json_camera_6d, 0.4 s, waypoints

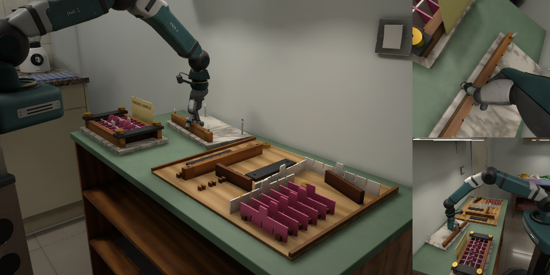R -23 -39 1302, 24 94 -26, -30 32 90, 0, tips 61 50 113, 20 41 116, 5 40 109. Base. Camera 1254, -1 -94 -33
{"arm": {"position": [-0.023, -0.039, 1.302], "rotation": [-0.924, 0.140, -0.355, -0.296, 0.323, 0.899], "gripper": 0.000, "thumb": [0.061, 0.050, 0.113], "index": [0.020, 0.041, 0.116], "middle": [0.005, 0.040, 0.109]}, "base": [0.000, 0.000, 0.000]}

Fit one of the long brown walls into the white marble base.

{"arm": {"position": [-0.034, -0.034, 1.299], "rotation": [-0.923, 0.131, -0.363, -0.305, 0.330, 0.894], "gripper": 0.000, "thumb": [0.061, 0.050, 0.113], "index": [0.022, 0.047, 0.119], "middle": [0.005, 0.040, 0.110]}, "base": [0.000, 0.000, 0.001]}
